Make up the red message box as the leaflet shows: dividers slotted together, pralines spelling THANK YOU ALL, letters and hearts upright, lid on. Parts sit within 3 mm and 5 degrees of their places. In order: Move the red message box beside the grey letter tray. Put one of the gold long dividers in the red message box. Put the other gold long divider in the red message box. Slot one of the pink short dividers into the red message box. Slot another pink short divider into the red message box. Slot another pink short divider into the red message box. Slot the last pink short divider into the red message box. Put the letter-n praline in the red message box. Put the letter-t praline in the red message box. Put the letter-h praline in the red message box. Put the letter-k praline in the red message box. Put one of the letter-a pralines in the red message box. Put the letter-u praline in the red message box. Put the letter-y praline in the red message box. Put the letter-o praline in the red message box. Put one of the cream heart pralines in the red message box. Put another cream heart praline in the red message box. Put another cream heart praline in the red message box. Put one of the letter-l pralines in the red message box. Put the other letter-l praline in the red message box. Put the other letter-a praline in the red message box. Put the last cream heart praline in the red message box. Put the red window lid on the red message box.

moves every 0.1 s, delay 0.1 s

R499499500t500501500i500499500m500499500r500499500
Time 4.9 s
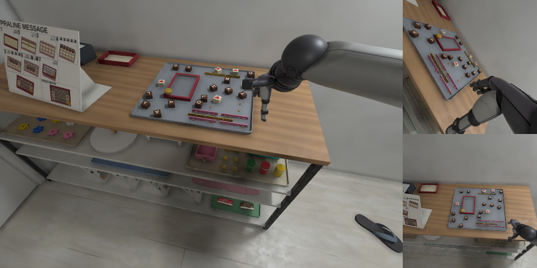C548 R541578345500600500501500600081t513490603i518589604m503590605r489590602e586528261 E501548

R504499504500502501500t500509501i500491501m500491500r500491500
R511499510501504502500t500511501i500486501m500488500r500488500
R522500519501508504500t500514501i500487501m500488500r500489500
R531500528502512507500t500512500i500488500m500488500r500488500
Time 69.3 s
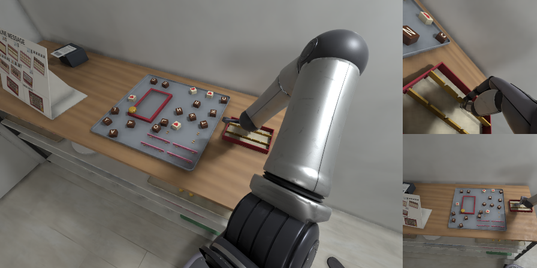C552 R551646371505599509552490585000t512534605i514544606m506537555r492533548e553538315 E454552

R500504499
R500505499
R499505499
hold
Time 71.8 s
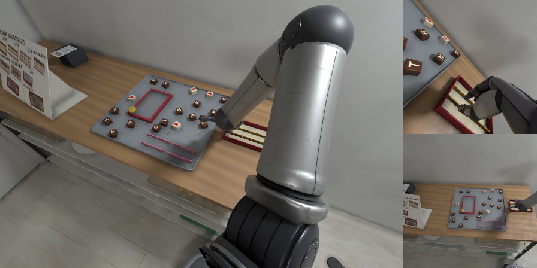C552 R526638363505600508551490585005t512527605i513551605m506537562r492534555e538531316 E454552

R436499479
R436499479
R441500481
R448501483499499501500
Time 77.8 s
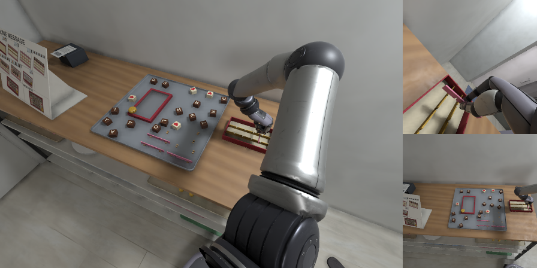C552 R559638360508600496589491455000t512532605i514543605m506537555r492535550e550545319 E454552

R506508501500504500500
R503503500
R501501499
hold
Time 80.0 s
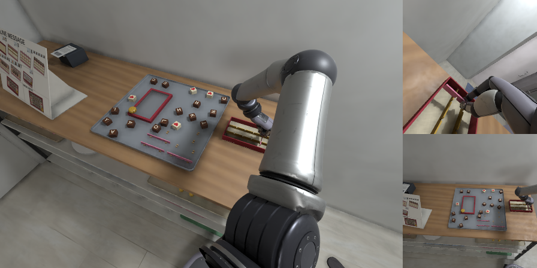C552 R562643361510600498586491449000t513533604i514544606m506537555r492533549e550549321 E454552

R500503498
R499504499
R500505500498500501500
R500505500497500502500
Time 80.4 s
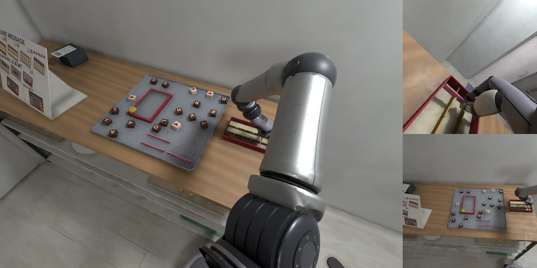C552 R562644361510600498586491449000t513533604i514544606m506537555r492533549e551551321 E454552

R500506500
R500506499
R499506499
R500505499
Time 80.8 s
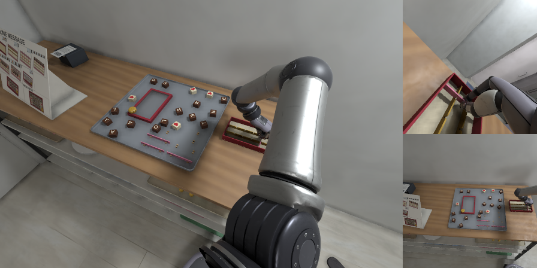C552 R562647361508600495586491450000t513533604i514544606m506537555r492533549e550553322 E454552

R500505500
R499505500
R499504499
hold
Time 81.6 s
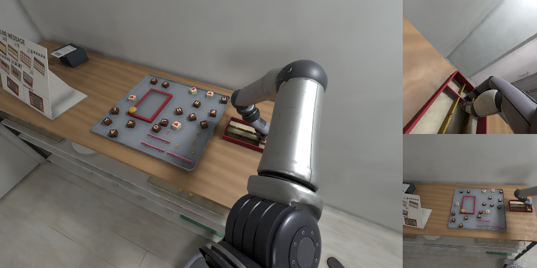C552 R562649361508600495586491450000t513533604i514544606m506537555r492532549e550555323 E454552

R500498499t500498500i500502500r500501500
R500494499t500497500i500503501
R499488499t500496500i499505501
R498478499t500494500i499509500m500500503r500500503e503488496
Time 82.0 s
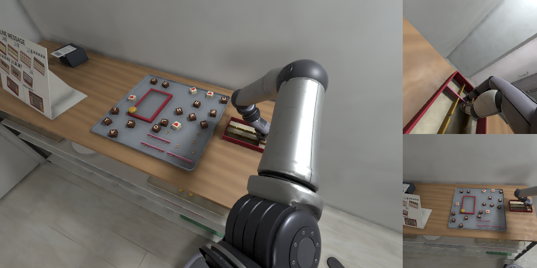C552 R562649361508600495586491450000t513530605i514544606m506537555r492533549e550554323 E454552

R495471499500498500500t500497500i499506499m500500505r500500504e505483493
R488473499500495500500t500499500m500500505r500500504
R479479499500491500500t500501500m500500502r500501504
R463488500500484499500m500500502
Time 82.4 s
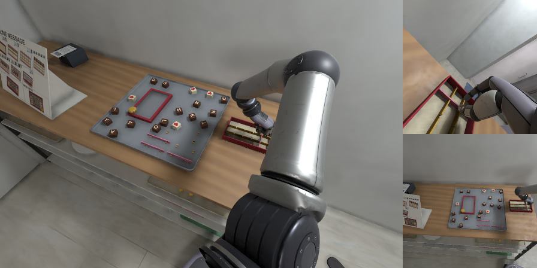C552 R560640361508600496587491452005t513526605i513551605m506537560r492533552e551548320 E454552

R449494500500478500500
R440498499500474500500e471492506
R436499499500473500500i500499500m499500501e469493505
R434500499500472500500e466495505
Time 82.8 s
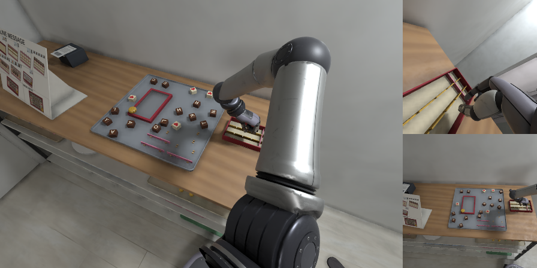C552 R541637361509600498597490479004t513527605i513552605m506537561r492534555e540543322 E454552

R434500499500472500500e463496504
R434500499500471501500e462496502
R434499499500471501500e462496500
R434499499500471501500e462498499
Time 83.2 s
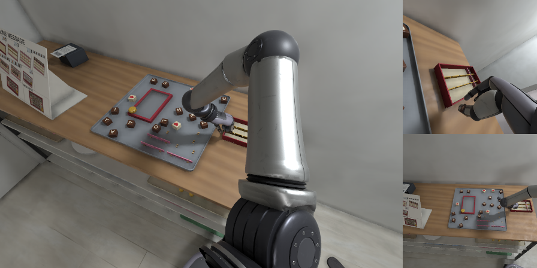C552 R521637361510600501599490510004t513527605i513551605m505537562r492534555e530541323 E454552

R434499499500472500500e462500498
R434499499500472500500
R434499499500472501500
R435499499500471501500
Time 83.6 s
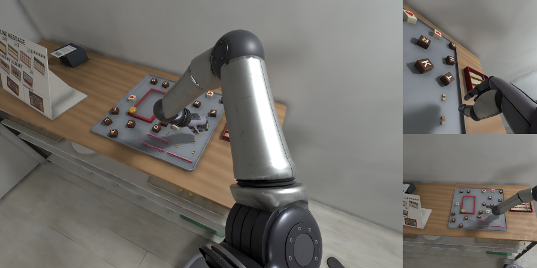C552 R497638362509600504589490544004t513527605i513551605m505537562r492534555e515541322 E454552

R436499499500472501500e469505493
R441499499500474501500e473507494
R447500499500477501500e477508495
R458505499500481500500
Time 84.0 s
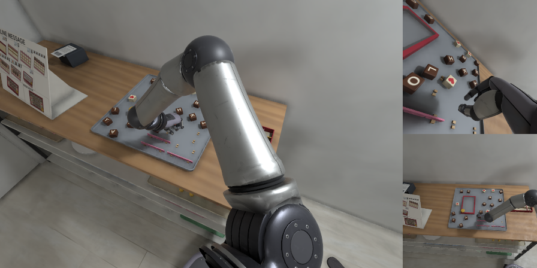C552 R473638362506600506568491572004t513527605i513551605m505537562r492534555e503543320 E454552

R469510499500486500500
R479512499500491501500
R487510499500494501500
R493507499
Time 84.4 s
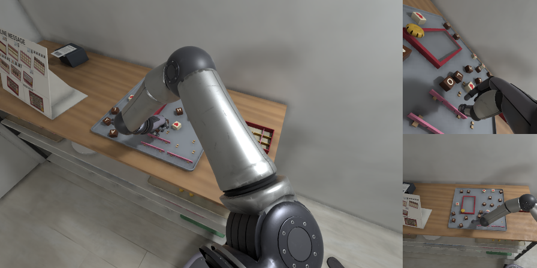C552 R461641362505600507553491584004t513527605i513551605m505537562r492534555e496547318 E454552

R496503499501498500500
R498501499
hold
hold
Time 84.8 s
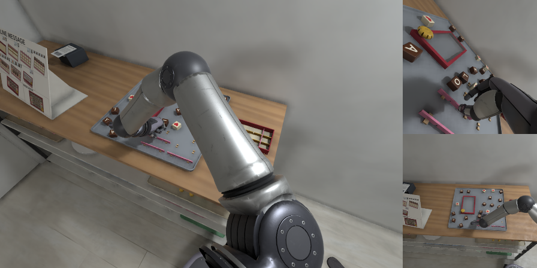C552 R458643362505600508550491586004t513527605i513551605m505537562r492534555e495548318 E454552

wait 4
R500507499
R500514500
R500516500
R499511500
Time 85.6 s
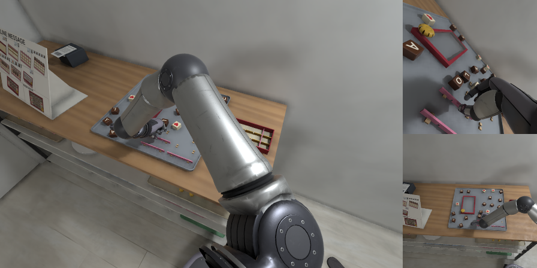C552 R458645362505600508550491586004t513527605i513551605m505537562r492534555e494550318 E454552

R500505499500499500500
R500501498
hold
hold
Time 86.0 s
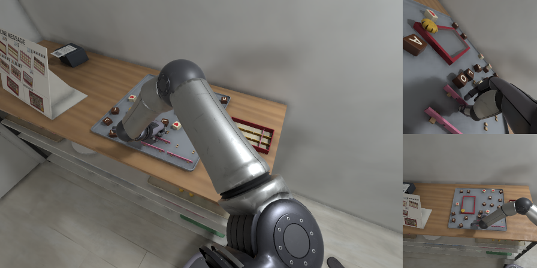C552 R458648362505600508550491586004t513527605i513551605m505537562r492534555e493552318 E454552

hold
R500500499t500505500i500496500
hold
Rt500505500i500495500
Rt500505500i501495500
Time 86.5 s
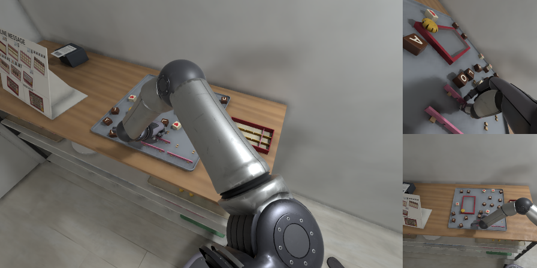C552 R458649362505600508549491586000t513532605i513547605m505537562r492534555e493552318 E454552

Rt500505500i501495500
Rt500503499i500497499
Rt501506497i501493497m501500498r500500499
R500497499i501494497m501500497r500500497
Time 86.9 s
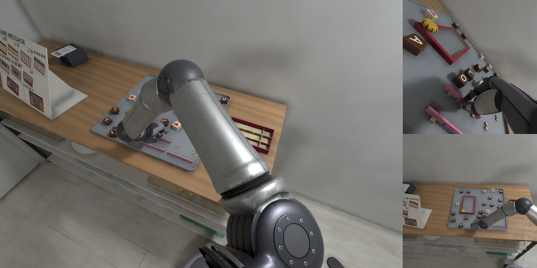C552 R458649362505600508549491586000t513533605i514545606m505537562r492534555e493552318 E454552

R500493499t501508498i501493498
R500487499m500500497
R501478498500501500500r500500498e509487500
R502472499m500500497r500500498e512483500
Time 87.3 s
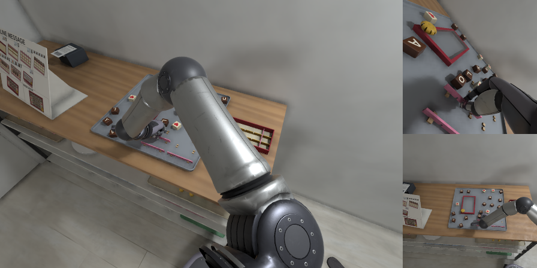C552 R459646362505600508549491586000t513534605i514545606m506537558r492534552e493551318 E454552

R502478499
R501488499
R500496499500501500500m500500499r500501499
hold
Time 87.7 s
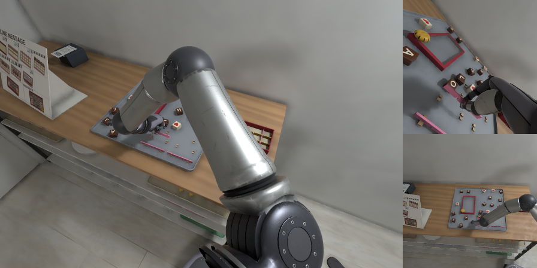C552 R459639362505600507550491586000t513534605i514545606m506537556r492534550e496546318 E454552

hold
R509491499500504500500
R519484500500510500500
R535485501500518500500
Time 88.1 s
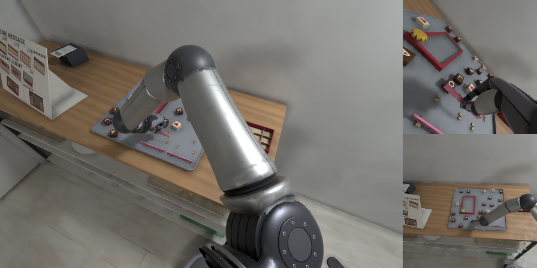C552 R461638362505600507553491584000t513534605i514545606m506537555r492535550e497545318 E454552

R547492502500524500500
R556497503500529500500e527497508
R560498504500531499500e530500509
R562499504500532499500e531501509
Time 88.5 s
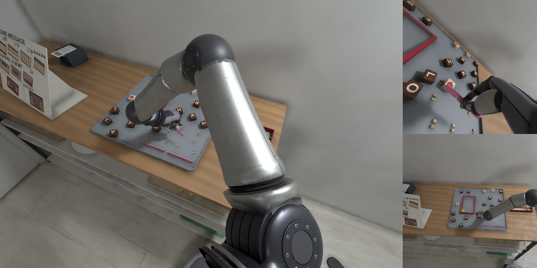C552 R478635364506600506576492564000t513534605i514545606m506537555r492535550e505542320 E454552

R562499504500533499500e532502508
R562499503500533500500
R562499503500532500500
R562499504500532499500
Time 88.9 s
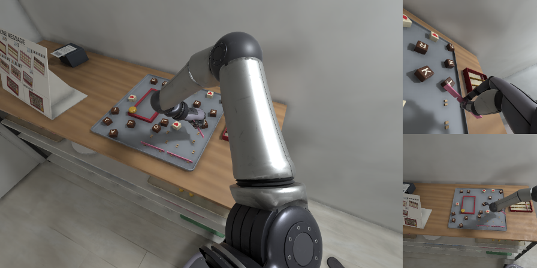C552 R501635365508600502596492528000t513534605i514545606m506537555r492535550e517542323 E454552

R562499504500532499500e534508504
R562499504500532499500e536510503
R561499504500532500500e536511502
R557500503500530500500e531511501
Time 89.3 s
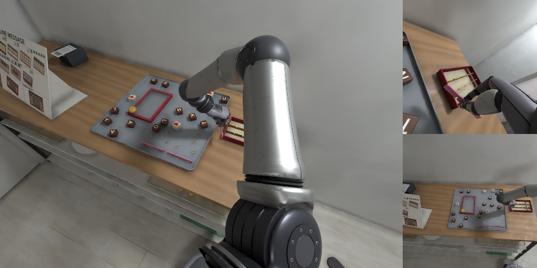C552 R526635367508600498598492483000t513534605i514545606m506537555r492535550e532545324 E454552

R550501502500526499500e525513501
R540507502500520499500
R530513501500515499500
R520515501500510500500
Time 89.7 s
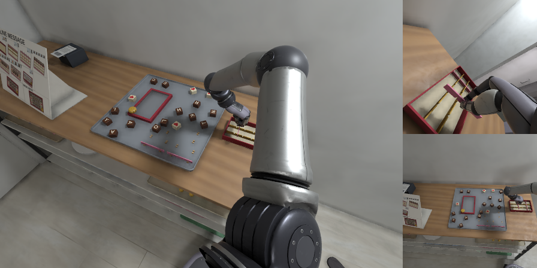C552 R541637368508600496590491458000t513534605i514545606m506537555r492535550e539549324 E454552

R512512500501507500500
R506507500
R503504499500502499500
hold
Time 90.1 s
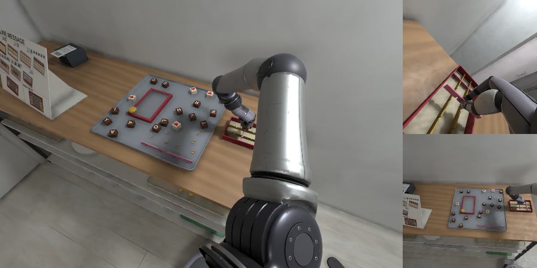C552 R545641368507600496586491450000t513534605i514545606m506537555r492535550e540553325 E454552

R500500499500500500500
hold
hold
hold
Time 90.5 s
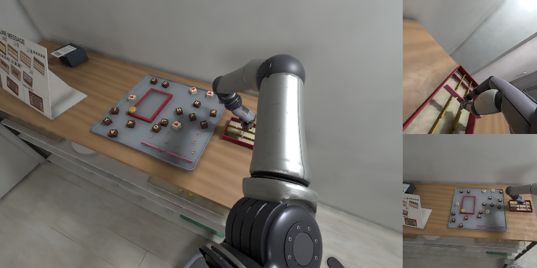C552 R545641368507600496586491450000t513534605i514545606m506537555r492535550e540554325 E454552

Ri501492497r500499499
hold
hold
Rr500499500
hold
Rr500499500
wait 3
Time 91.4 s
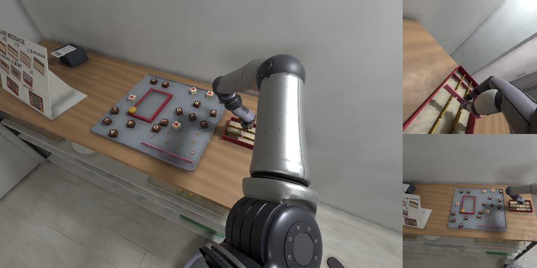C552 R545641368507600496586491450000t513534605i514544606m506537555r492533549e540554325 E454552

R500500500501500499500
R500501500502501497500
R499502500502501496500
R499502500
R499503499
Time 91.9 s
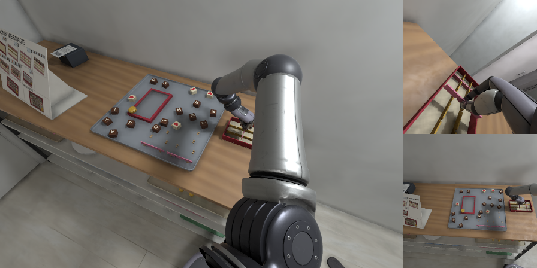C552 R545642369511599497586489450000t513534605i514544606m506537555r492533549e539554326 E454552

R500503498
R499503498
R499503498
R499504499500500501500
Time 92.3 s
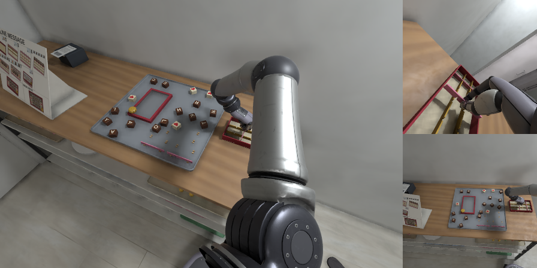C552 R545643368511599497586489450000t513534605i514544606m506537555r492533549e538555326 E454552

R500505500498500501500
R501505500497500502500
R500505500
R500506499
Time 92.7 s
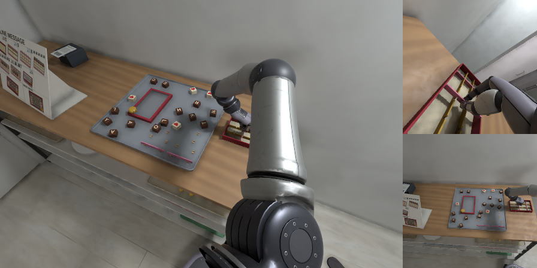C552 R545645369510599495586489450000t513534605i514544606m506537555r492533549e537557327 E454552

R500506499
R500506499
R499505499
R499505499
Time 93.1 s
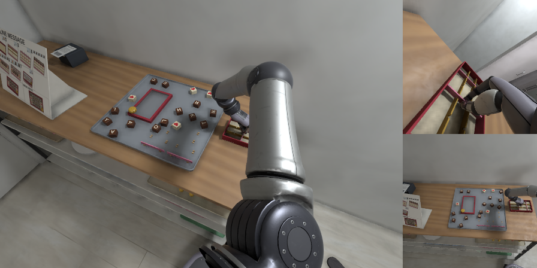C552 R545648369509599495586489450000t513534605i514544606m506537555r492533549e536558327 E454552

R500503499
R500501499
hold
hold
Rt501504499i501496499
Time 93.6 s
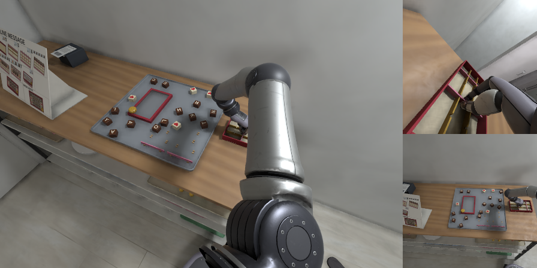C552 R545649369509599495586489450000t513534605i514545606m506537555r492533549e536559328 E454552

R500499499t500501500i500499500
Rt500499500i500501500
R500498499t500497500i500502500
R500494499t500496500i499504500
R499488499t500494499i499506499m500500501r500500501
R498478499500499500500t500496499m500499503r500500504e507488497
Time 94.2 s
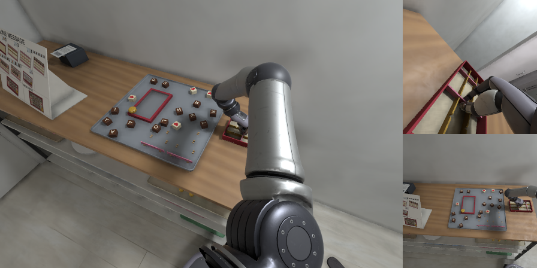C552 R545648369509599495586489450000t512530605i513548606m506537555r492533549e536558327 E454552

R497472497500498500500i500503500m500498504r500500504e510483495
R491473494500494500500r500501504e510480493
R483480491500488500500m500500502r500501503
R470488486500479500500m500500502
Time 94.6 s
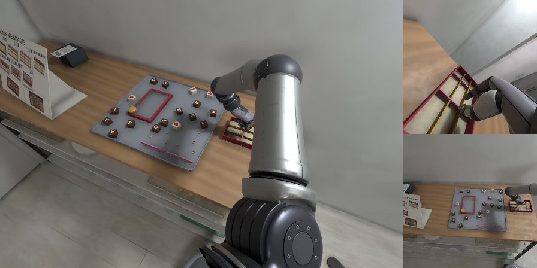C552 R543639368509599495588490454003t512527604i513552606m506535559r492533553e539551325 E454552

R459495481500472500500r500500502
R452498477500467500500m500501502r500500501e482479495
R449499475500464500500e480481495
R448499475500463500500e478483495
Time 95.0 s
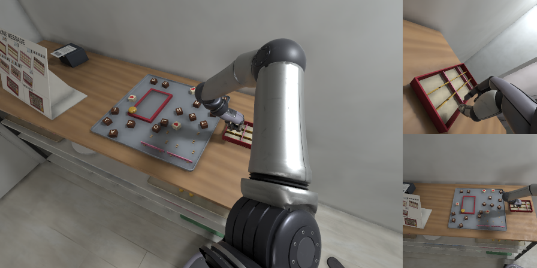C552 R531638362510599498598490482004t512527604i513552606m506535561r492533555e535545323 E454552

R447499475500463501500e475484495
R447499475500463501500e473486494
R447499474499463501500e472488494
R447499474499463501500e471490493
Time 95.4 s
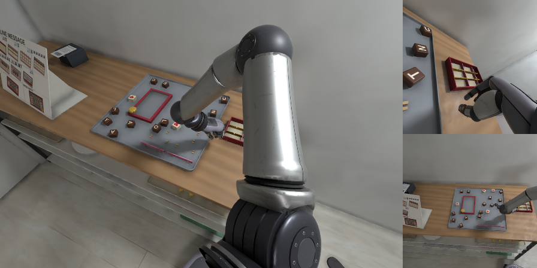C552 R512638354510599503595490529004t512527604i513552606m506536562r492534555e526539322 E454552

R448499475499464501500e472492493
R452500477500466501500e474494493
R458501480500470500500e477496494
R467505483500476500500
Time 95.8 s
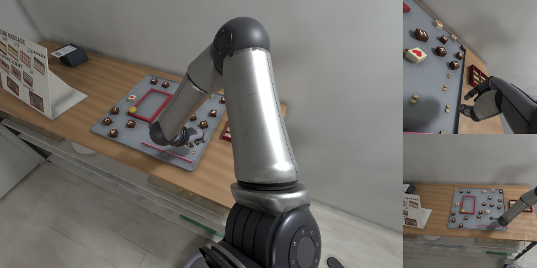C552 R491638344507600507569491571004t512527604i513552606m506536562r492534555e514535319 E454552

R474510487499482501500
R483512491499488501500
R489511495500492501500
R494507497
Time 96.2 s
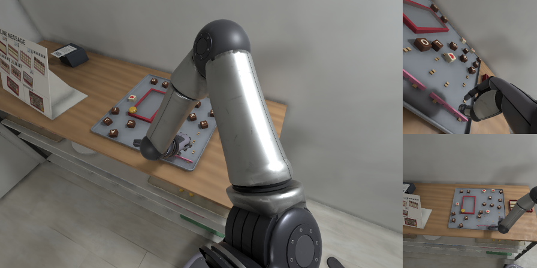C552 R483641340505600507553491584004t512527604i513552606m506536562r492534555e509536318 E454552

R497504498500498500500
R498501498
hold
hold
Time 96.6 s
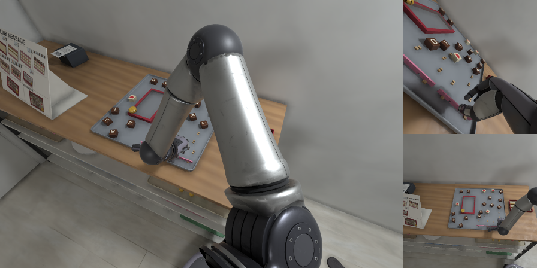C552 R481643340504600507550491586004t512527604i513552606m506536562r492534555e507538318 E454552

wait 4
R499507499
R499515499
R499516498
R499512498
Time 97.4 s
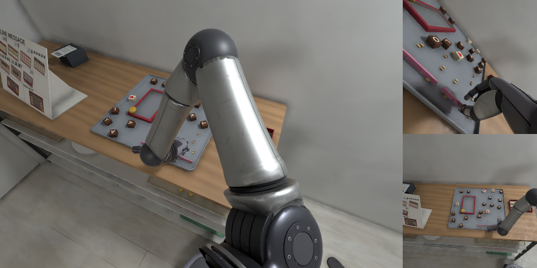C552 R481646340504600507550491586004t512527604i513552606m506536562r492534555e505539319 E454552

hold
hold
hold
R500500499t500503501i500495500
Rt500504501i500494500
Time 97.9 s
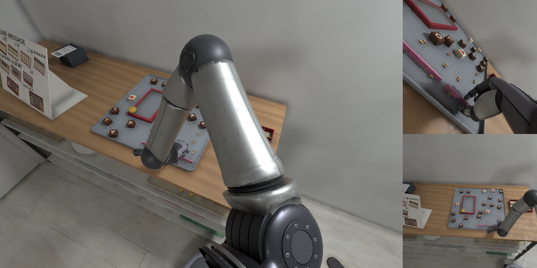C552 R481649340504600507550492586004t512527604i513551606m506536562r492534555e504542319 E454552

Rt500505500i500493500
R500500499t500506499i501494499
Rt500506499i501495499
Rt501504499i501495499
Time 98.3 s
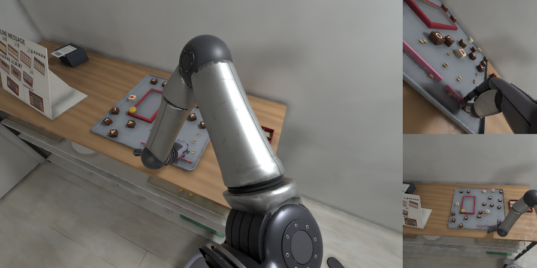C552 R481649340504600507550491586000t512532605i514545606m506536562r492534555e503542319 E454552

R500498499t501506498i501492497m500500498r500500498
R500497499m500500497
R500493499t500508497i501492497r500500497
R500487498i501494498m500500497
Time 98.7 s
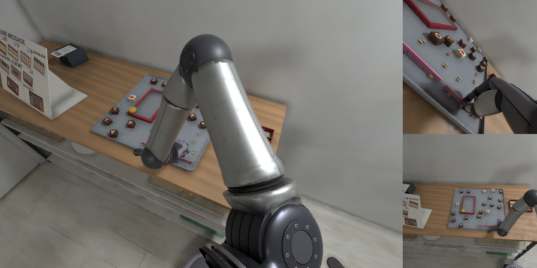C552 R481648340504600507550491586000t513532605i514542605m506536560r492534554e504542319 E454552

R500478499t501509497m500500497r500500498e512485496
R502472499500501500500e516482495
R502478500m500500498r500500498e513486496
Re507493498
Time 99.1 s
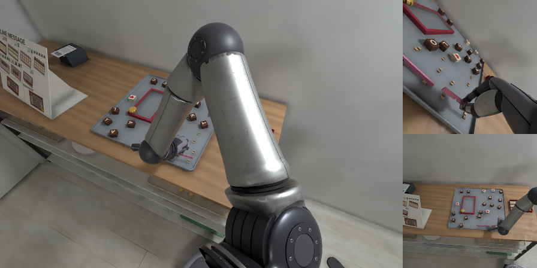C552 R482641340504600507550492586000t512532605i514542605m506536557r492534551e507537318 E454552

hold
R499499499m500501499r500501499
hold
R501498499501501500500
R508491502501505500500
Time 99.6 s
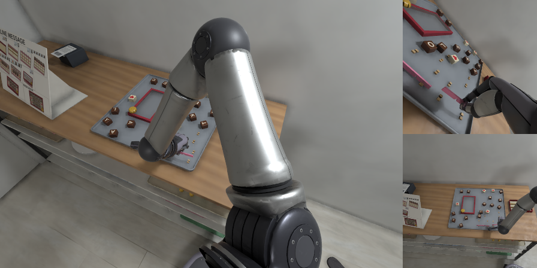C552 R482639340504600507551492586000t512532605i514542605m506537555r492534550e509535317 E454552

R518484506500511500500
R532485511500520500500
R545492515500528500500e530498504
R554498518500534500500e533505507
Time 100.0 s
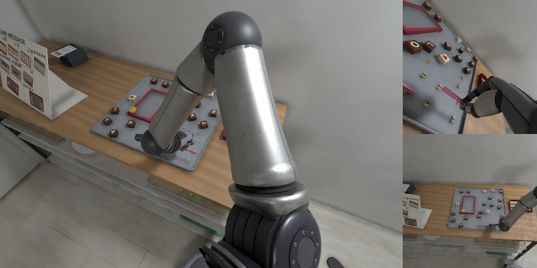C552 R488635342505600507561492579000t512532605i514542605m506537555r492535550e514533317 E454552

R557500519500537500500e535507507
R559499520500537499500t503510497i501496498r500501499e535508506
R559499520500537499500e534509504
R560499520500537499500e533510503
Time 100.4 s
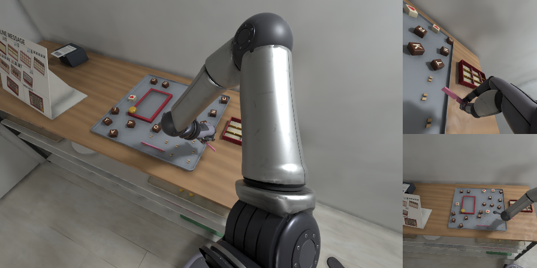C552 R508635349507600504589492545000t512532605i514542605m506537555r492535549e527535319 E454552

R559499520500537499500e532512502
R559499520500537499500e530514502
R559499519501537499500e528516502
R555499518501534499500e523517502
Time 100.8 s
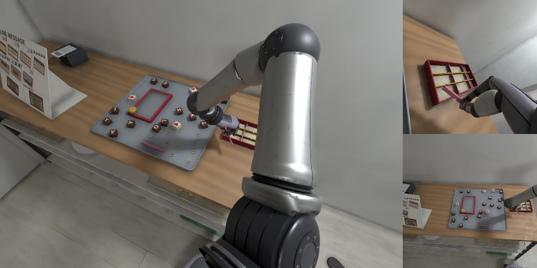C552 R530635357508600499600492500000t513532605i514542605m506537555r492536549e539539320 E454552

R548500516501530500500e519518503
R537507513500523500500e512521505
R528514509500517500500
R519516506500512499500
